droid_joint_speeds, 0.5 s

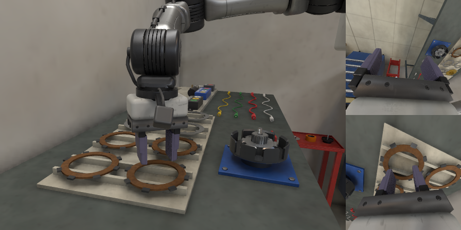R joints 60 73 -78 85 83 -72 -23, 471 -549 66, 0 0 -100, 58 -81 0, 42. L joints 98 10 -82 98 100 -98 89, 446 -50 341, 0 0 -100, 0 -100 0, 94. Torso joints 306. Base. Camera 851 -408 249, -92 -27 -27, -29 96 2

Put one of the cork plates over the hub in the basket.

[-0.05, -0.04, -0.01, -0.05, -0.01, 0.06, -0.01, 0.55, 0.00, 0.00, 0.00, 0.00, 0.00, 0.00, 0.00, 0.00, 0.000, 0.000, 0.000, 0.000]
